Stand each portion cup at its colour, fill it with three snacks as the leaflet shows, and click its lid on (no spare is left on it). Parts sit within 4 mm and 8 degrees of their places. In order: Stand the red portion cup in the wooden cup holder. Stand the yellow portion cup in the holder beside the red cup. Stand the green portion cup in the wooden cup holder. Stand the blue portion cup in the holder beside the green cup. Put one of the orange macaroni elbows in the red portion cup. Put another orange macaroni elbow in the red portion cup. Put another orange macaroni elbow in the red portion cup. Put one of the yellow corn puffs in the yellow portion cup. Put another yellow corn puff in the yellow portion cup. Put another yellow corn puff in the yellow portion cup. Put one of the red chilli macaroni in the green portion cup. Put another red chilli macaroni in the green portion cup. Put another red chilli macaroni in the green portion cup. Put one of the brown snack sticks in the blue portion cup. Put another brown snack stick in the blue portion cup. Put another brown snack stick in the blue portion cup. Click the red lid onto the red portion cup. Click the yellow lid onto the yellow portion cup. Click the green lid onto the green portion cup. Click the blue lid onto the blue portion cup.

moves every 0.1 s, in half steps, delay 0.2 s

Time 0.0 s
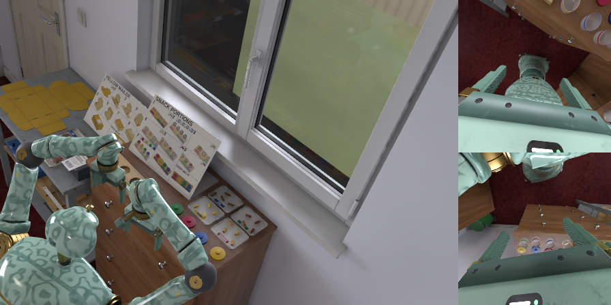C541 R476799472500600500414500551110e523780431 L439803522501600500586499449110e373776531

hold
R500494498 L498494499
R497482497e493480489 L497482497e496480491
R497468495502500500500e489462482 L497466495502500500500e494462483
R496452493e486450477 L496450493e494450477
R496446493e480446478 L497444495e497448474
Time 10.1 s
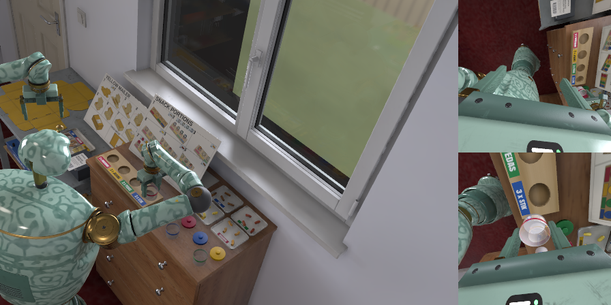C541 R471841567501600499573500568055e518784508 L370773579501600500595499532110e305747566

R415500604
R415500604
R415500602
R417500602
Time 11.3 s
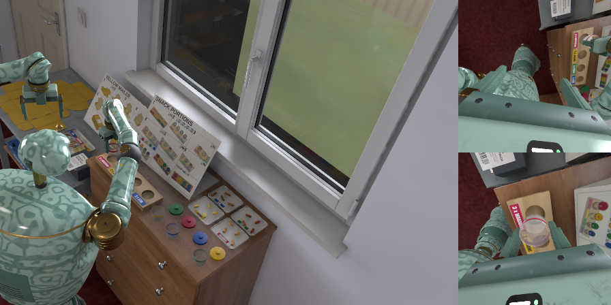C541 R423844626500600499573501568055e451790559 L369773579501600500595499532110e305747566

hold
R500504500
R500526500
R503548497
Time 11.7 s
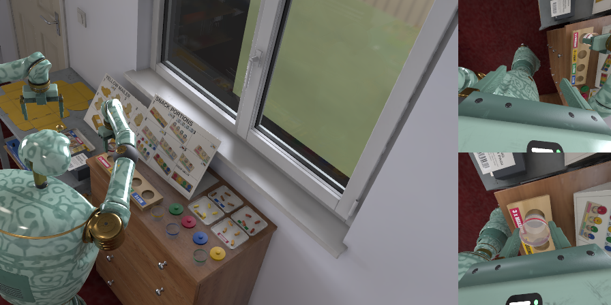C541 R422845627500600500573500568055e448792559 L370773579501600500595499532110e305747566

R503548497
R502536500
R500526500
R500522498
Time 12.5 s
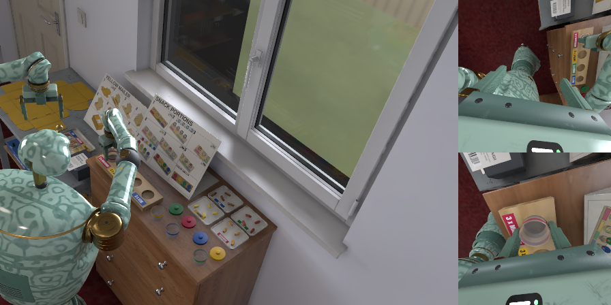C541 R423857626500600500573500568055e450798560 L369773579501600500595499532110e305747566

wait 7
R500500500500500500521
hold
R500498498
R501476496
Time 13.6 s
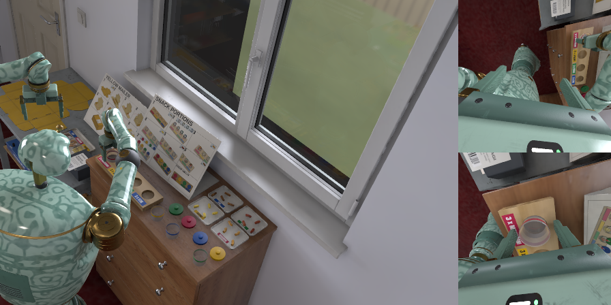C541 R423857627500600500573500568076e450798560 L370773579501600500595499532110e305747566

R507440494
R523432476
R544450445
R563468424
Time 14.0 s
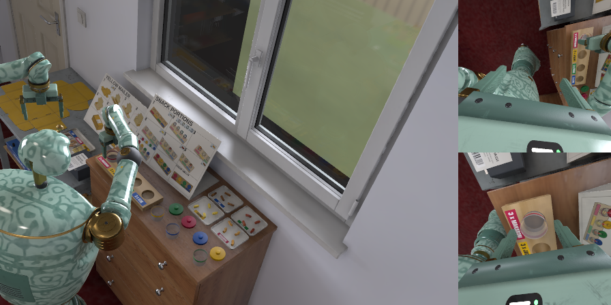C541 R424849626500600500573500568076e451795559 L369773579501600500595499532110e305747566

R578480410
R584490400
R585498396
R587500395
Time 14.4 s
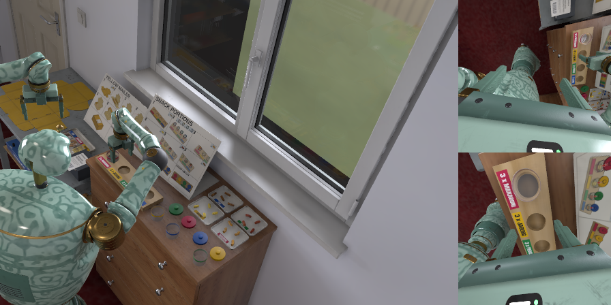C541 R438843610500600501573499568076e476785552 L370773579501600500595499532110e305747566

R587500395
R585500396
R587500395
R587502395
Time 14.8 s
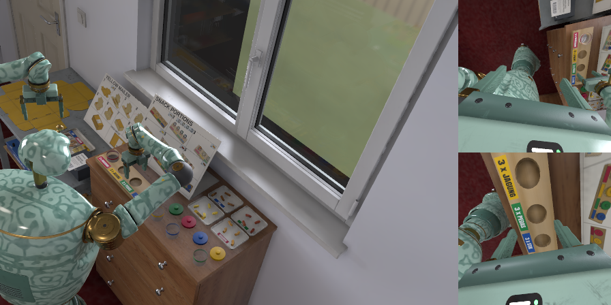C541 R456843588500600501573499568076e500783535 L370773579501600500595499532110e305747566

R585506398
R582512400
R566524419
R547532440
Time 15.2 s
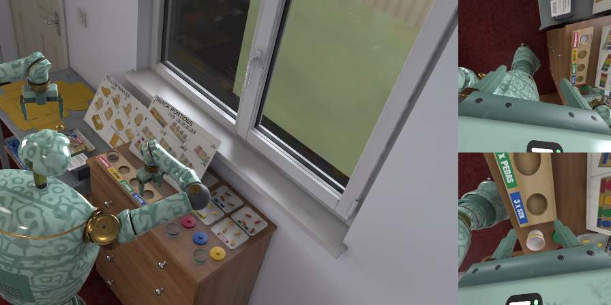C541 R474844566500600501573500568076e517784512 L370773579501600500595499532110e305747566

R525522469
R508508490
hold
hold
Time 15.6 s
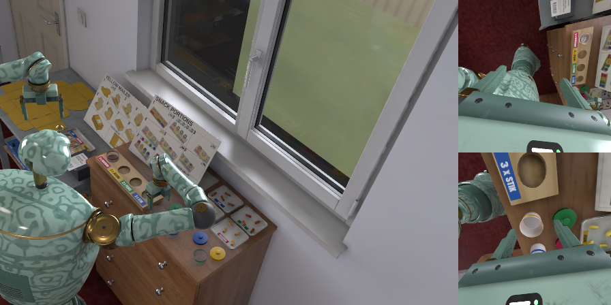C541 R483849556500600500573500568076e523790496 L370773579501600500595499532110e305747566

R497520486
R494542477
R495552481
R498546492
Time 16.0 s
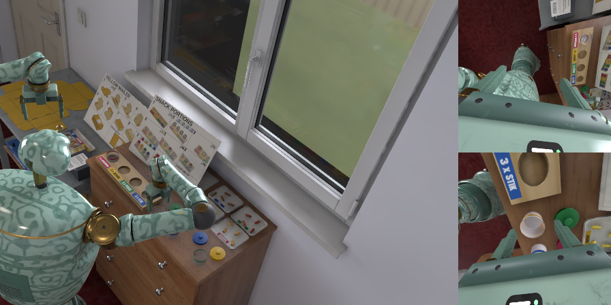C541 R482853554500600500573500568076e523792495 L370773579501600500595499532110e305747566

R500528500
hold
hold
hold
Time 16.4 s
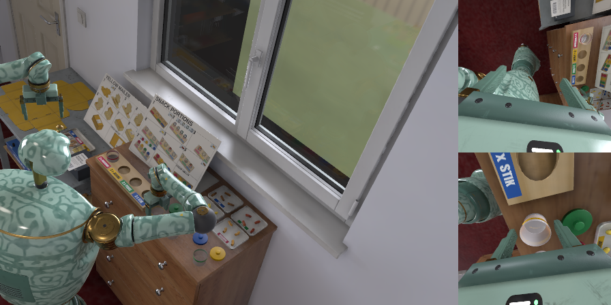C541 R482860553500600500573500568076e524794495 L370773579501600500595499532110e305747566

hold
R500500498500500500476
hold
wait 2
R500494500
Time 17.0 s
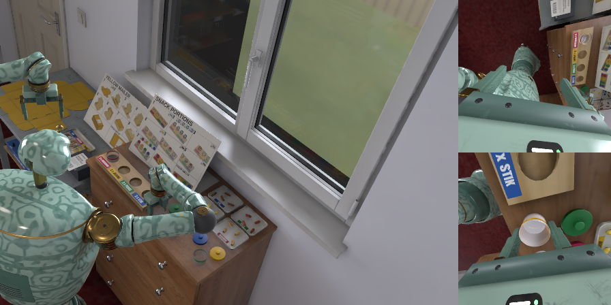C541 R482860553500600500573500568055e524794495 L370773579501600500595499532110e305747566

R500464500
R496432507
R475418531
R451426560
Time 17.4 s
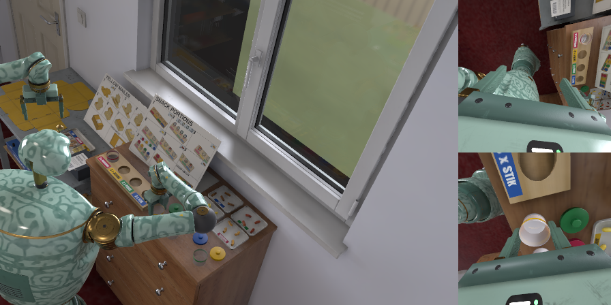C541 R482855553500600500573500568055e524793495 L370773579501600500595499532110e305747566

R435452583
R427476595e448468610
R423492600e441478608
R423500600
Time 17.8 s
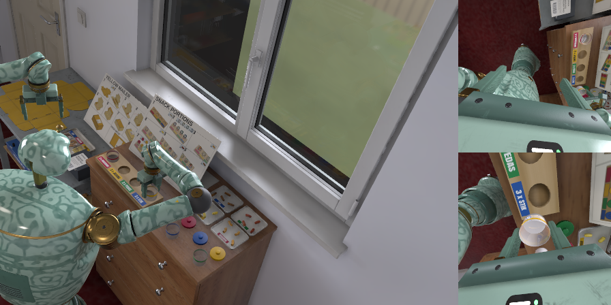C541 R471842567500600499573501568055e518785508 L370773579501600500595499532110e305747566

R423502600
R422502599
R422504599
R426508598
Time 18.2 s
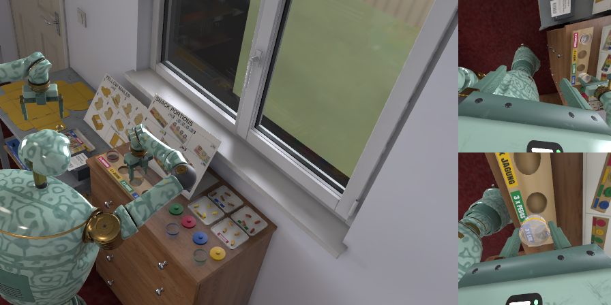C541 R453841590500600499573501568055e499782536 L370773579501600500595499532110e305747566

R437514582
R452520562
R476514535
hold
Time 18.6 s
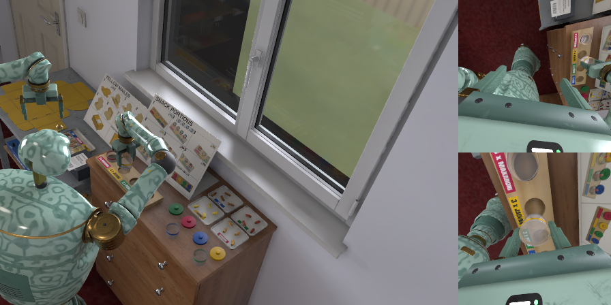C541 R440843606500600499573501568055e484784548 L369773579501600500595499532110e305747566

hold
hold
R500500500
hold
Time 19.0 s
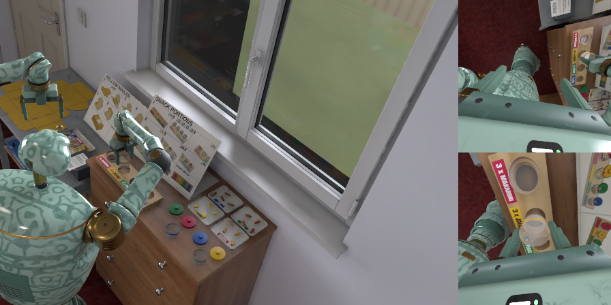C541 R438845609500600500573500568055e479785551 L370773579501600500595499532110e305747566

R500514500
R502538500
R500550500
R500542500
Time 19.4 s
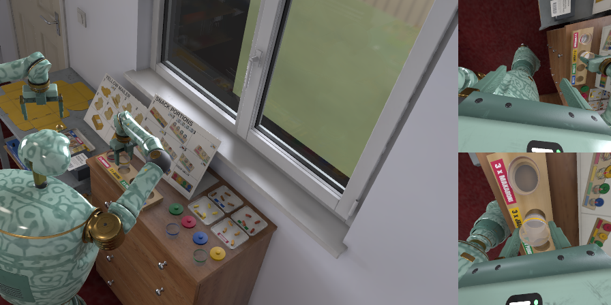C541 R438848610500600500573500568055e479788551 L369773579501600500595499532110e305747566

R500530500
R500522498
R500516498
R500508498
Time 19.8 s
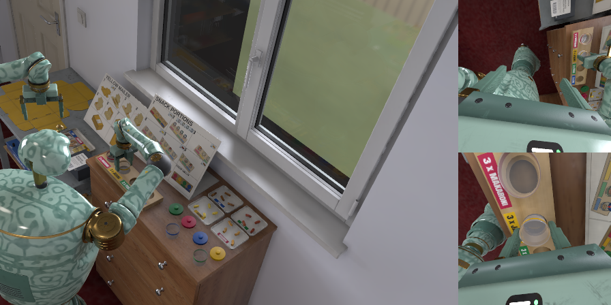C541 R438855610500600500573500568055e480791552 L370773579501600500595499532110e305747566

hold
hold
hold
R500500500500500500500
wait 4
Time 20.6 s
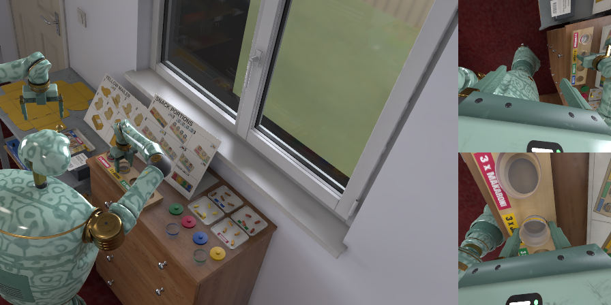C541 R438857610500600500573500568055e480792552 L370773579501600500595499532110e305747566

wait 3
R500500500500500500521
hold
hold
R500498498
R500490498
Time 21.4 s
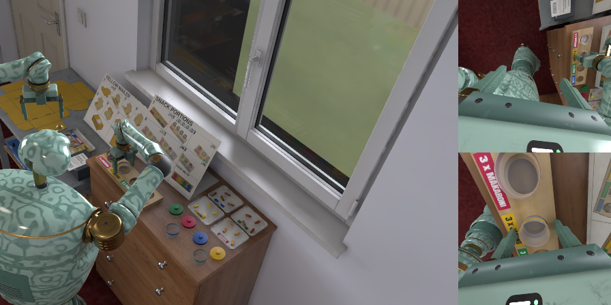C541 R438857610500600500573500568076e480792552 L370773579501600500595499532110e305747566

R505458495
R514430482
R542434448
R571456416
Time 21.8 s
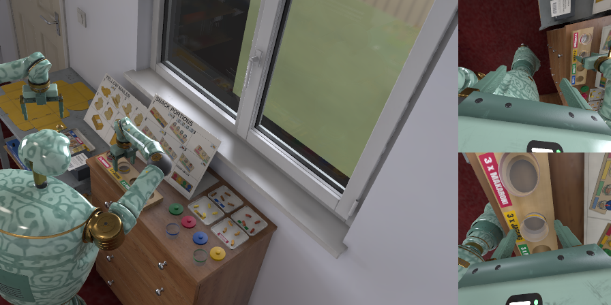C541 R439851609500600500573500568076e480790551 L370773579501600500595499532110e305747566

R588478399
R589492395
R586498393
R586498393
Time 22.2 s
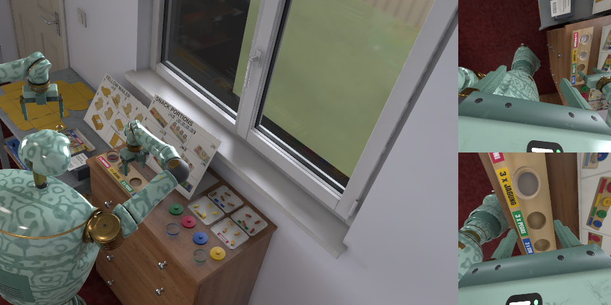C541 R454843592500600501573499568076e496783538 L370773579501600500595499532110e305747566

R588500393
R590500392
R590500392
R589500395
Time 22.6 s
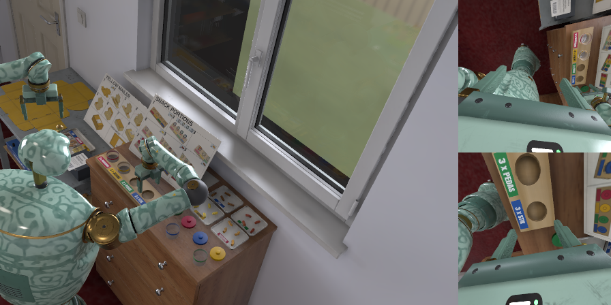C541 R472843570500600501573499568076e514784516 L370773579501600500595499532110e305747566

R588500393
R588500393
R588500393
R588500393
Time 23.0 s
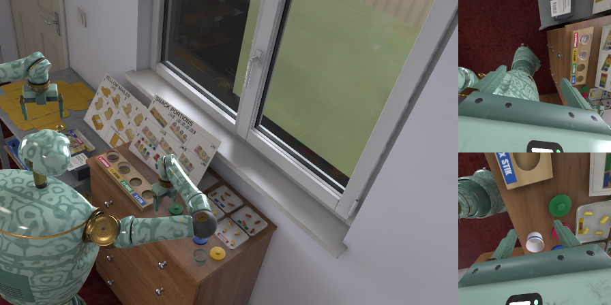C541 R491843548499600501573500568076e524790487 L370773579501600500595499532110e305747566

R589500395
R589502395
R587508395e459554405
R581514399e454524411
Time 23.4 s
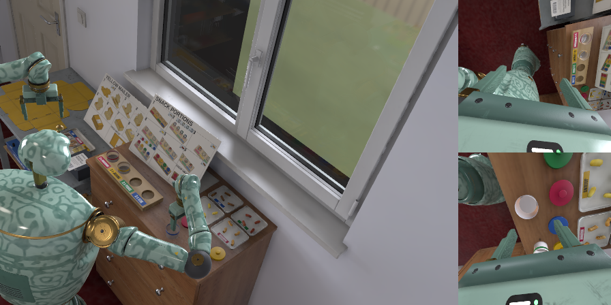C541 R510843526499600502573500568076e522807460 L370773579501600500595499532110e305747566

R569524416e458500424
R552532437e467492443
R528522466e482490470
R510508489
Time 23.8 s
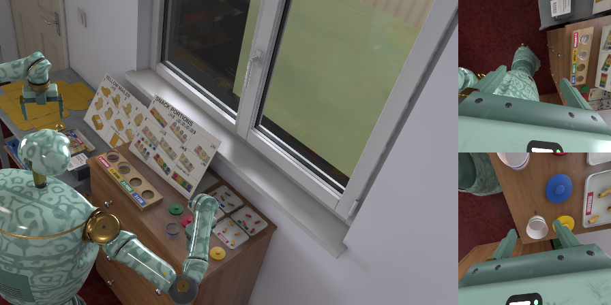C541 R525847507499600501573500568076e513814441 L370773579501600500595499532110e305747566

hold
hold
R500498498
hold
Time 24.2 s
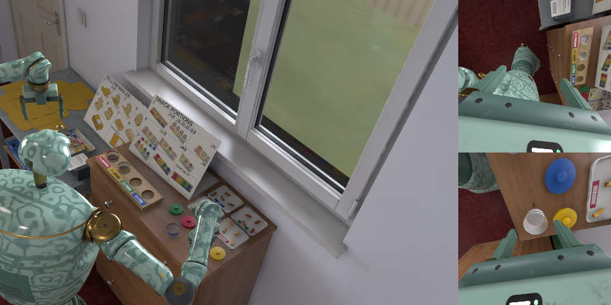C541 R528849504500600500573500568076e511813437 L370773579501600500595499532110e305747566

R500514500
R500536500
R502548500
R502548500e492520492
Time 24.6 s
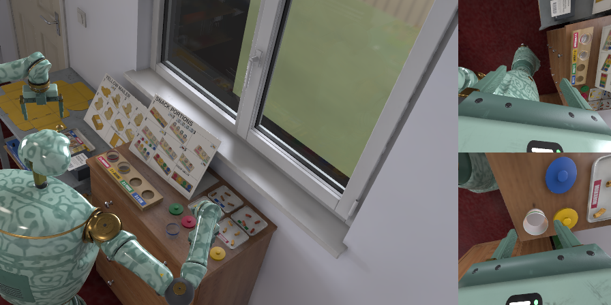C541 R528853504500600500573500568076e510814436 L370773579501600500595499532110e305747566

R500534498
R498514499
hold
hold
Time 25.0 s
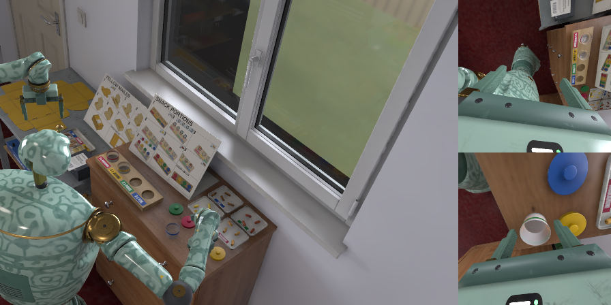C541 R528860504500600500573500568076e509816435 L370773579501600500595499532110e305747566

R500500500500500500476
hold
hold
hold
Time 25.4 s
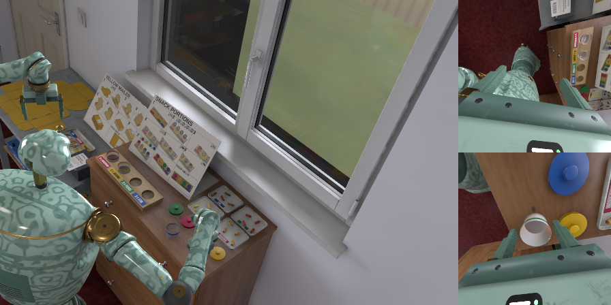C541 R528860504500600500573500568057e509816435 L370773579501600500595499532110e305747566

R500498500
R500474500
R498438500
R483420521
R457422550
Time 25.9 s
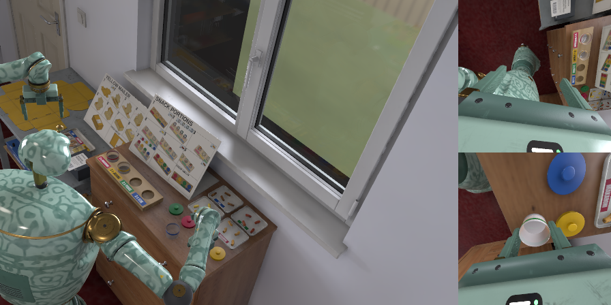C541 R528856504500600500573500568055e510816436 L370773579501600500595499532110e305747566

R436440579e546476575
R423468594
R418488598
R414496601
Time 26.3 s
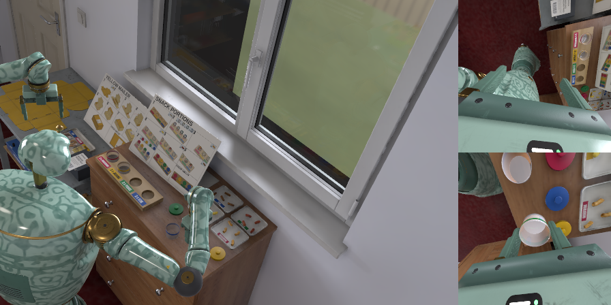C541 R518842516500600500573500568055e516810445 L370773579501600500595499532110e305748566

R412498601e529454614
R414500601e518452619
R412500601e507454624 Le499498502
R414502601e496466627
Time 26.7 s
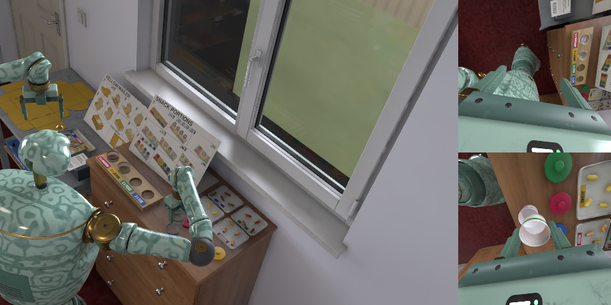C541 R498841540501600499573500568055e525799475 L370773579501600501595499532110e305747566

R413500603e484472632
R413500603
R414500601
R414500601
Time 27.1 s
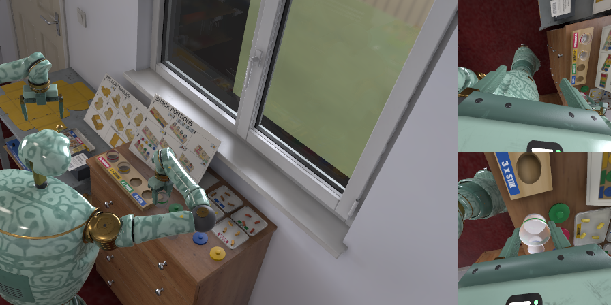C541 R483841558501600499573500568055e523794496 L370773579501600500595499532110e305748566

R414502601
R414506601
R423512592
R438518574
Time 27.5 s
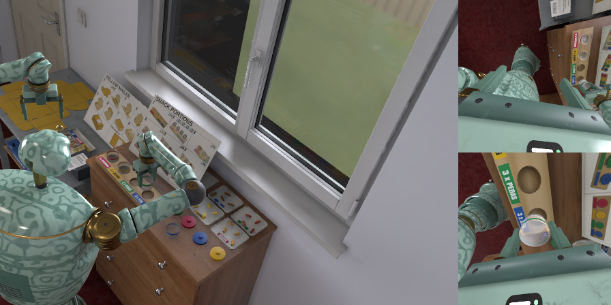C541 R465841579500600499573501568055e513791522 L370773579501600500595499532110e305747566

R462516547
R483510521
hold
hold
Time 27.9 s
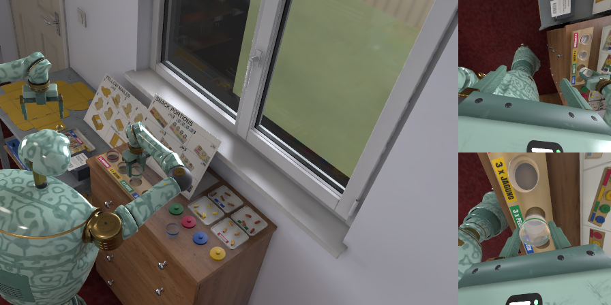C541 R453844593500600499573500568055e500792538 L369773579501600500595499532110e305748566

R502502500
R502524500
R502548501
R500548500
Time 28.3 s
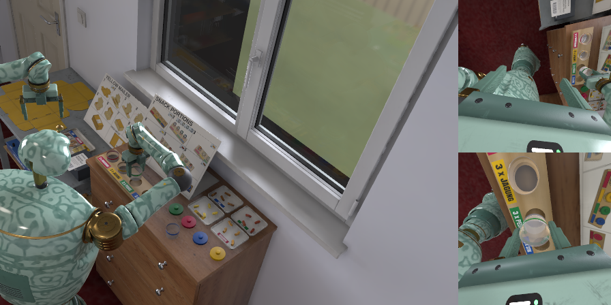C541 R453845593500600500573500568055e500792538 L369773579501600500595499532110e305748566

R500534500
R500524498
R500520498
R500512498
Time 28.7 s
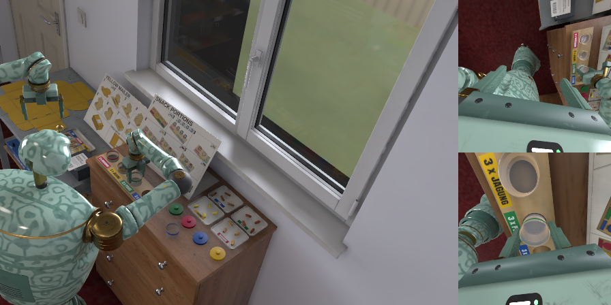C541 R454854593500600500573500568055e500797539 L370773579501600500595499532110e305748566

R500504500
hold
hold
R500500500500500500521
hold
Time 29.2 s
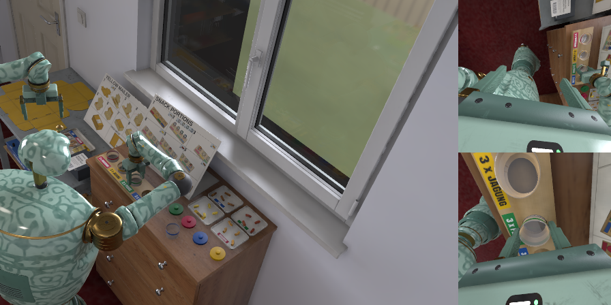C541 R454857593500600500573500568055e501799539 L370773579501600500595499532110e305748566

hold
hold
R500492498
R501462496
R509432487
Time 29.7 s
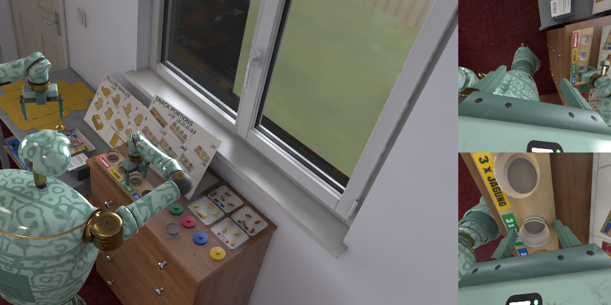C541 R454857593500600500573500568076e501799539 L370773579501600500595499532110e305748566

R534434454
R560452419
R575474400
R580490395
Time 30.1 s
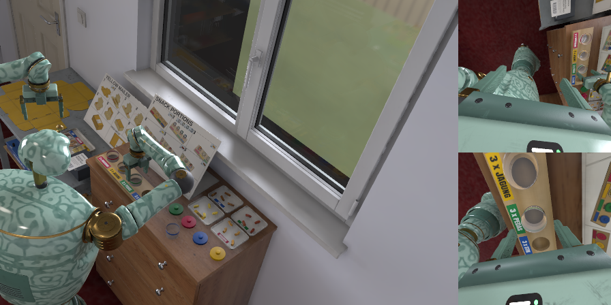C541 R457846589500600500573500568076e504793535 L369773579501600500595499532110e305748566

R578498393
R578500393
R578500393
R580502393
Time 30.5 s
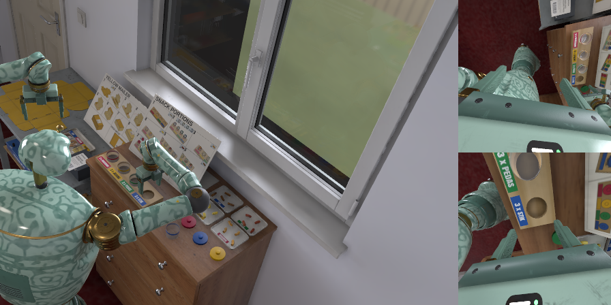C541 R473843568500600501573499568076e518792512 L370773579501600500595499532110e305748566

R580506395
R575512398
R562526414
R546534437
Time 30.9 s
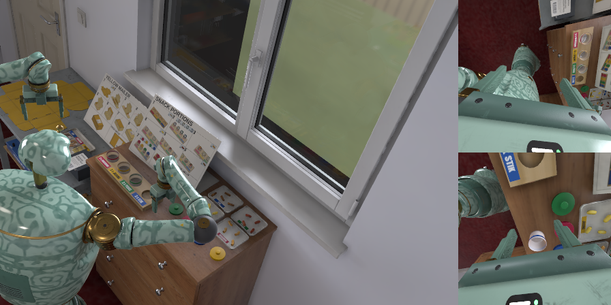C541 R490843546500600501573500568076e525797483 L370773579501600500595499532110e305748566

R524524465
hold
hold
R500500500
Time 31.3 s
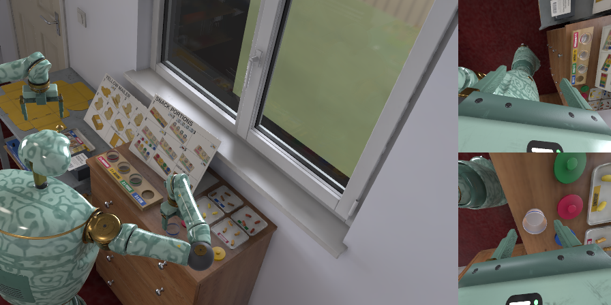C541 R500849532500600500573500568076e524804465 L370773579501600500595499532110e305748566

R500504500
R498524500
R498544500
R498550499
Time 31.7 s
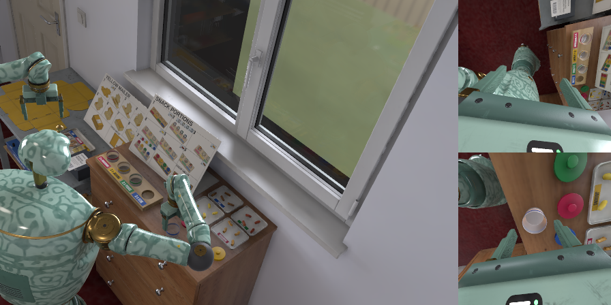C541 R500849532500600500573500568076e524804465 L370773579501600500595499532110e305748566

R498544499
R498524499
R500508500
R500500500
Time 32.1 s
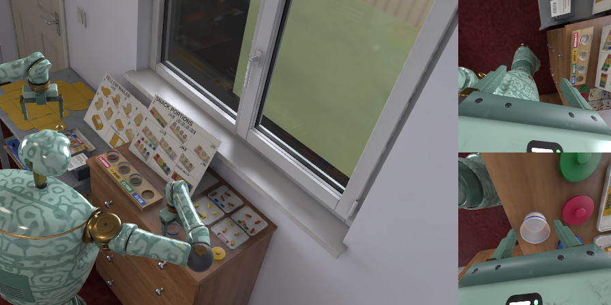C541 R499859532500600500573500568076e524805465 L370773579501600500595499532110e305748566

hold
hold
hold
R500498500500500500476
hold
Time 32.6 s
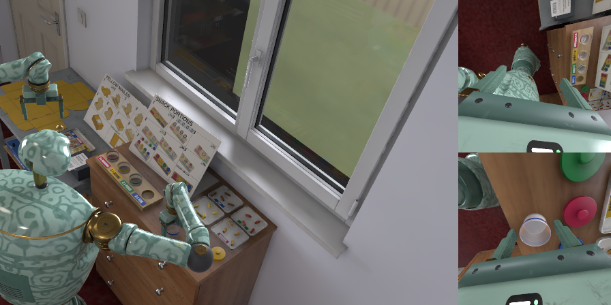C541 R499860532500600500573500568076e524805465 L370773579501600500595499532110e305748566

hold
R500500498
R500482498
R500450500
